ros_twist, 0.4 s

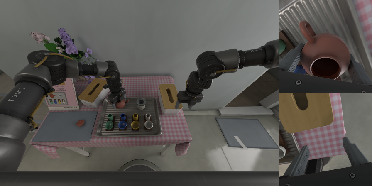R 451 -257 162, 0 0 -100, 4 -100 0, 68. L 543 143 63, -1 0 -100, 76 -65 0, 83. Base. Head 0 50. Camera 128 0 671, 64 0 -77, 0 -100 0

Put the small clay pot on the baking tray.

right_twist: {linear: {x: 0.000, y: 0.000, z: 0.000}, angular: {x: 0.00, y: 0.00, z: 0.00}}
right_gripper: {position: 0.068}
left_twist: {linear: {x: 0.000, y: -0.001, z: -0.073}, angular: {x: 0.00, y: 0.00, z: 0.00}}
left_gripper: {position: 0.073}
cmd_vel: {linear: {x: 0.000, y: 0.000}, angular: {z: 0.000}}
head: {pan: 0.00, tilt: 0.00}
